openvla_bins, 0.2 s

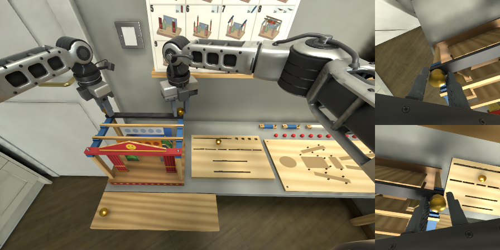R -26 -50 531, 0 68 73, 92 -28 26, 32. L -296 -53 534, 0 68 73, 81 43 -40, 32. Base. Head -7 47. Camera 595, 0 -68 -73

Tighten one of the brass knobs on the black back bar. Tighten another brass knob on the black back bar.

128 128 128 128 81 77 44 128 128 128 128 81 77 44 128 128 128 128 128
